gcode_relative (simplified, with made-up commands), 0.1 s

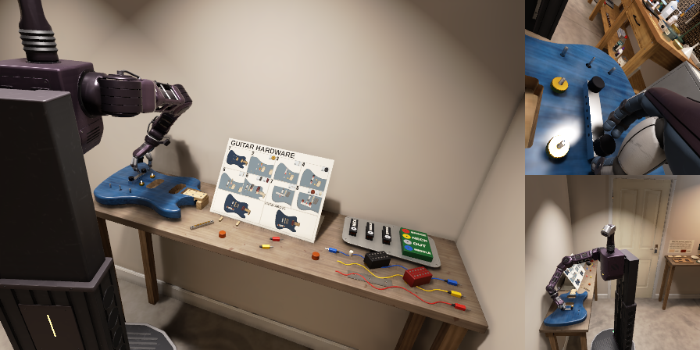R 473 -34 83, 0 0 -100, -60 80 0, 29, tips 12 18 104, 20 60 105, 6 60 106, -9 34 55, -18 33 50. Base. Camera -690 -499 657, 90 -4 -44, -1 -100 7

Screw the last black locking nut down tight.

G91 G1 X0.0 Y0.0 Z0.0 A0.0 B0.0 C0.0 S19.1
